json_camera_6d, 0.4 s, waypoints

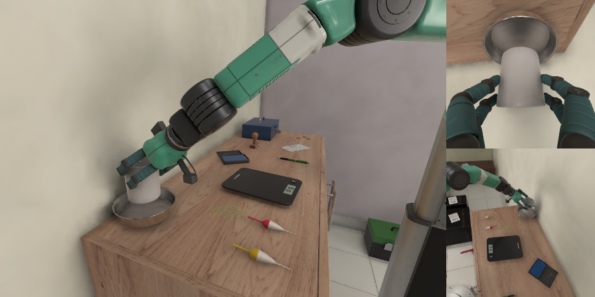R -185 54 512, -64 49 59, -54 26 -80, 62, tips 19 -39 147, 18 39 146, -18 43 147, -18 -45 147. Camera 337, 1 -95 -31
{"arm": {"position": [-0.185, 0.054, 0.512], "rotation": [0.547, 0.832, -0.091, -0.536, 0.265, -0.802], "gripper": 0.062, "thumb": [0.019, -0.039, 0.147], "index": [0.018, 0.039, 0.146], "middle": [-0.018, 0.043, 0.147], "ring": [-0.018, -0.045, 0.147]}}

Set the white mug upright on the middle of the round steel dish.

{"arm": {"position": [-0.186, 0.080, 0.520], "rotation": [0.546, 0.833, -0.090, -0.536, 0.265, -0.802], "gripper": 0.048, "thumb": [0.018, -0.023, 0.144], "index": [0.018, 0.016, 0.142], "middle": [-0.018, 0.019, 0.142], "ring": [-0.018, -0.020, 0.143]}}
